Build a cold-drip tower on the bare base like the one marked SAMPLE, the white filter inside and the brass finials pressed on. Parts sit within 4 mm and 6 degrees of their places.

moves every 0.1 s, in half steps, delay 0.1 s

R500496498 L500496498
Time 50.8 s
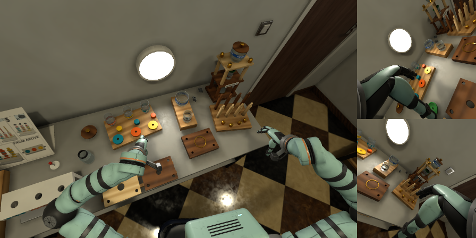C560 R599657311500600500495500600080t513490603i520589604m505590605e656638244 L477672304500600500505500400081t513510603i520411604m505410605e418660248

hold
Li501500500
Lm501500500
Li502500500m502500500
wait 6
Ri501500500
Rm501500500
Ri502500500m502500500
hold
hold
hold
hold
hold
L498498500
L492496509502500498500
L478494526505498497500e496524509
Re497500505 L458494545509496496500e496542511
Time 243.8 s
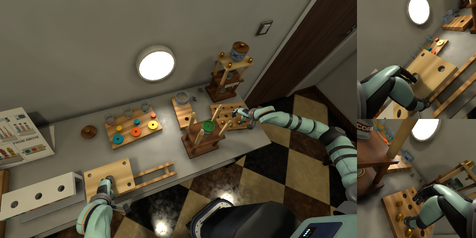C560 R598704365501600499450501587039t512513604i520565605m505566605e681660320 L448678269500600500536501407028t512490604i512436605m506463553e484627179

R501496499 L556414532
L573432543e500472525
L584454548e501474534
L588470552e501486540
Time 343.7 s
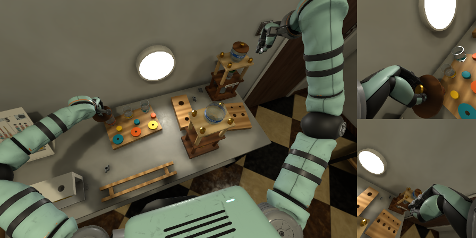C560 R574590365500600500497500600000t512535602i520540605m504541605e607598299 L429672352499600500519500402015t513478604i520450605m505450605e393616267

L598458490500520500500
L598460490500520500500
L598458491500520500500
L597460493498520499500
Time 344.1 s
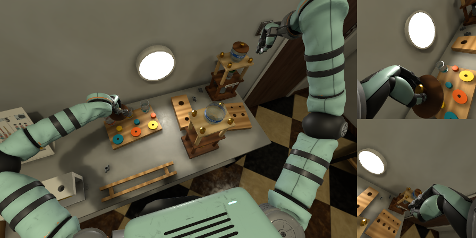C560 R574590364500600500497500600000t512535602i520540605m504541605e607598299 L448664350499600500506500400015t513478604i520450605m505450605e399612274

L598460491499522498500
L598458490501522498500
L596458489500520500500
L596458489500520500500e553476535
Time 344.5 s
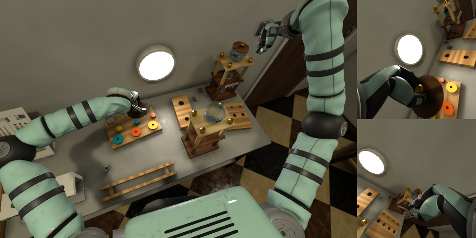C560 R574590365500600500497500600000t512535602i520540605m504541605e607598299 L470656349499600500490500401015t513478604i520450605m505450605e409608282

L596460491501520498500
L596460491501520498500
L596458491500520500500t500489497i499508497m501504499
Rt499500499 L596458489500520500500
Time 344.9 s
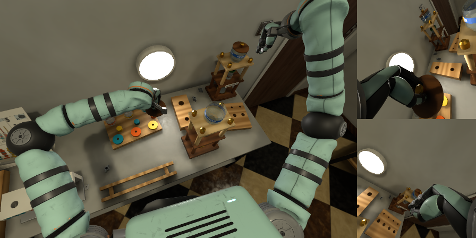C560 R574590365500600500497500600000t512535602i520540605m504541605e607598299 L494647347499600499473499404015t513478604i520450605m505450605e422603289

L596458489501520498500
L596460491502520499500
L594460490502520499500
L594458488501520498500
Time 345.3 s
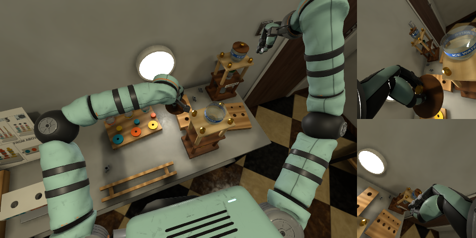C560 R574590365500600500497500600000t512535601i520539605m504541605e607598299 L513639346499600500460500408015t512478604i521451605m506450605e438600294

L594458490501520498500
L594460490501520498500
L594460490500520500500
L592464490502520499500
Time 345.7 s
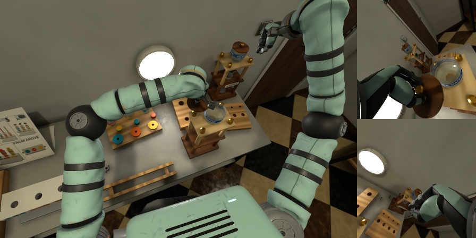C560 R574590365500600500497500600000t511535601i520539605m504541605e607598299 L538630344499600499445499417015t512478604i521451605m506450605e457598296

Rt499501500 L575488491502516499500t502488497i498507498m499505498
L554512494502512499500
L526522495
L505520495
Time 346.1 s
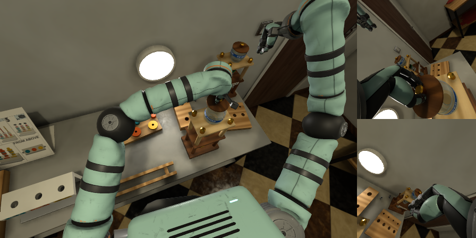C560 R575590365499600500497500600000t511535602i520539605m504541605e607598299 L551631343499600500438499422015t512478604i520450605m505450605e469600296

L497512497
L497504497
L497500497
hold
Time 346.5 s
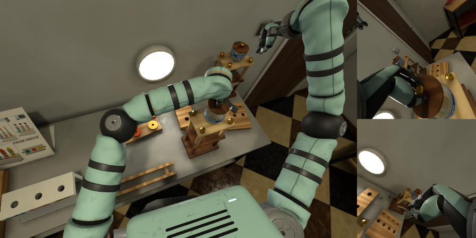C560 R574590365500600500497500600000t511535602i520539605m504541605e607598299 L551634343500600500438500422015t512478604i520450605m505450605e468601296

Lt503489497
hold
hold
hold
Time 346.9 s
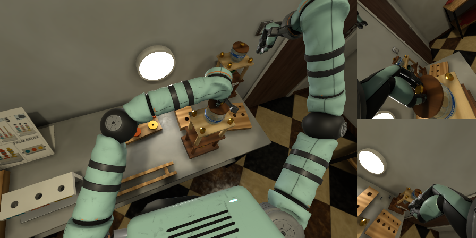C560 R575590365499600500497500600000t511535602i520539605m504541605e607598299 L551634343500600500438500422015t513478604i520450605m505450605e468601296

hold
L495498496
hold
L495496496
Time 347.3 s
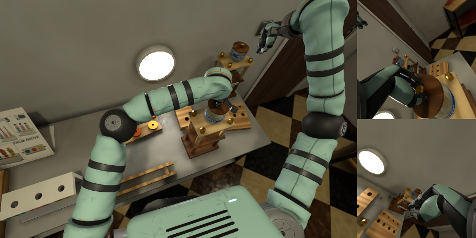C560 R574590365499600500497500600000t511535602i520539605m504541605e607598299 L550634343500600500438500422015t514478604i520450605m505450605e468601296

hold
hold
L498510493
Rt499501500 L499522489
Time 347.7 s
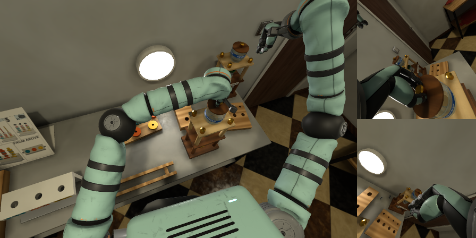C560 R574590365499600500497500600000t511535602i520539605m504541605e607598299 L550634343500600500438500422015t514478604i520450605m505450605e467602297

L498520491
L497512495
L497508497
L497504497t500489497i498508497m500505498
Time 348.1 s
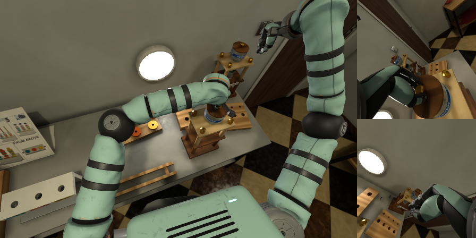C560 R574590365499600500497500600000t511535602i520539605m504541605e607598299 L550639342500600500438500422015t514478604i520450605m505450605e466604297

hold
L499498498
hold
hold
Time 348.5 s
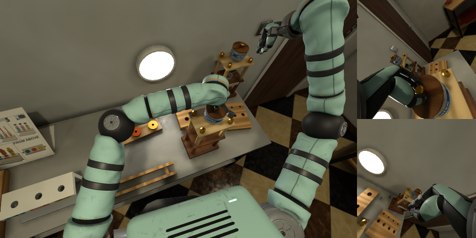C560 R574590365499600500497500600000t511535602i520539605m504541605e607598299 L550639342500600500438500422015t513478604i520451605m505451605e466604297

Lt501491498i499506498m500503499
L497498495t500497500i500502500m500501500
Lt500501500i500499500m500499500
Lt500501500i500499500m500499500
Lt500502500i500498500m500498500
Lt500502500i500497500m500497500
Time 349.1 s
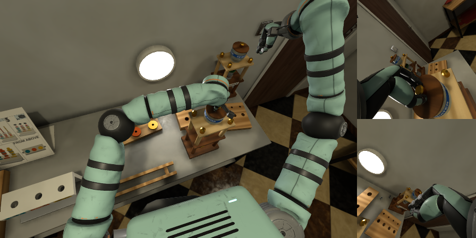C560 R574590365499600500497500600000t511535602i520539605m504541605e607598299 L550640342500600500438500422019t513480604i520449606m505449605e466604297

Lt500505500i500492500m500492500
Lt500507500i500488500m500488500
Lt500505500
Lt500501500
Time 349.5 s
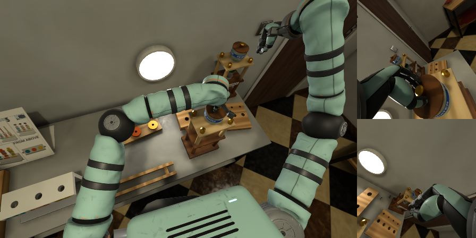C560 R574590365499600500497500600000t511535602i520539605m504541605e607598299 L550640342500600500438500422035t513486604i520439606m505439605e466604297

hold
hold
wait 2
L497468497
L490442497
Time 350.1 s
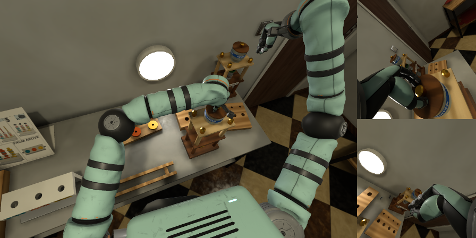C560 R574590365499600500497500600000t511535602i520539605m504541605e607598299 L550637342500600500438500422036t513485604i520436606m505436605e466603297

L462442494500492500500
L430454489500484500500
L404476486500478500500e420470490
L392496487500476500500e410478488
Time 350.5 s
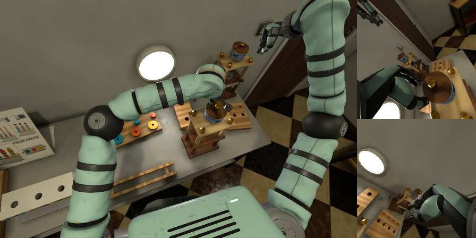C560 R574590365499600500497500600000t511535602i520539605m504541605e607598299 L534628340500600501448501414036t513485604i520436606m505436605e455596295

L390504486498476499500e413484485
L392506487498476501500
L392506487499476502500
L392506485499474502500
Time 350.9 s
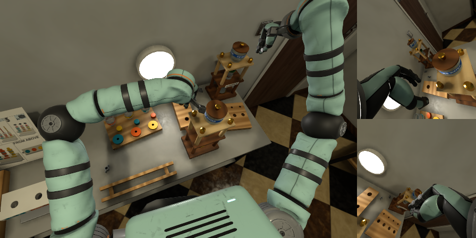C560 R574590365499600500497500600000t511535602i520539605m504541605e607598299 L513630338500600501462501407036t513485604i520436606m505436605e434593290

L392506485498474501500
L392506487498476501500
L390506486498476501500
L390508486499474502500
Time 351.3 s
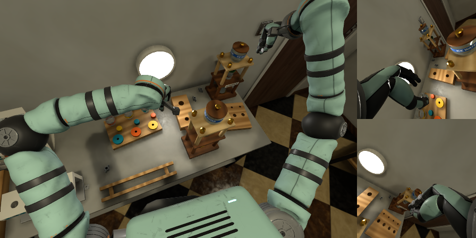C560 R574590365499600500497500600000t511535602i520539605m504541605e607598299 L490631336500600500480500402036t513485604i520436606m505436605e417592281

L392506487499474502500
L392506487498476501500
L394506487498476501500
L397506489500476500500
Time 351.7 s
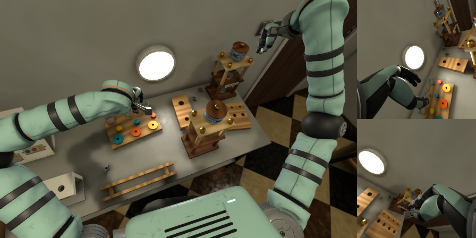C560 R574590365499600500497500600000t511535602i520539605m504541605e607598299 L463633333500600500502500400036t513485604i520436606m505436605e403594269

L416504489500480500500
L438502491499486502500
L468500495499492502500
hold
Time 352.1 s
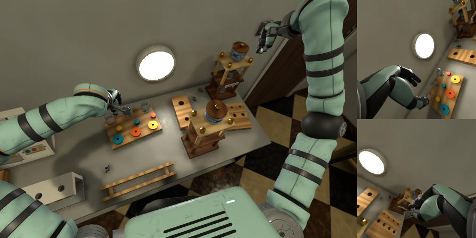C560 R574590364500600500497500600000t511535602i520539605m504541605e607598299 L452634332500600500511500401036t513485604i520436606m505436605e397596261

L501498498
hold
hold
Rt499495501i501505502m500505501 L501496496
Rt499485501i501515502m501515501
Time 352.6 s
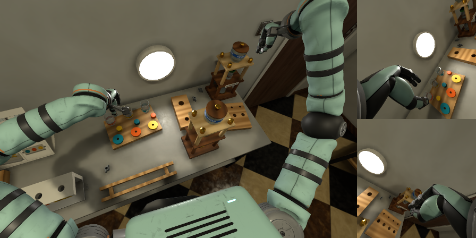C560 R574590365500600500497500600000t511535602i520539605m504541605e607598299 L452635332500600500511500401036t513485604i520436606m505436605e397596261

Rt499479501i501520501m501521501
Ri501519501m500518500
Rt501490500i499513499
Rm500504499
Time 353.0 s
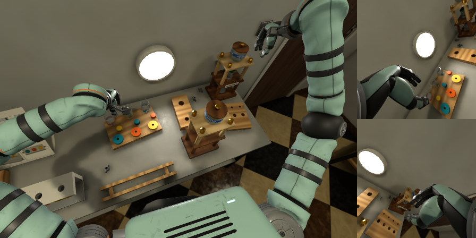C560 R574590365500600500497500600031t510516603i521559607m505561606e607598299 L452634332500600500511500401036t513485604i520436606m505436605e397596261

Rt501499501
Rt501500501
hold
hold
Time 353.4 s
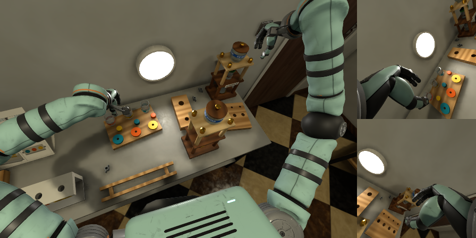C560 R574590365500600500497500600036t511514604i520563606m505563605e607598299 L452634332500600500511500401036t513485604i520436606m505436605e397596261

hold
Rt501501500
hold
hold
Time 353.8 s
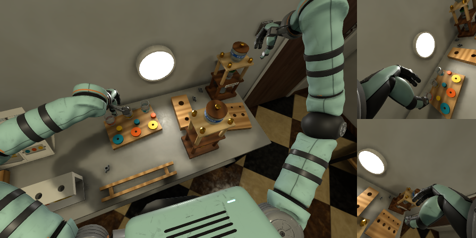C560 R574590365500600500497500600035t512515604i520563606m505563605e607598299 L452634332500600500511500401036t513485604i520436606m505436605e397596261

hold
hold
hold
hold
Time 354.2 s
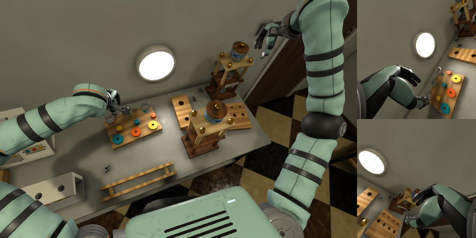C560 R574590365500600500497500600035t512515604i520563606m505563605e607598299 L452634332500600500511500401036t513485604i520436606m505436605e397596261

done
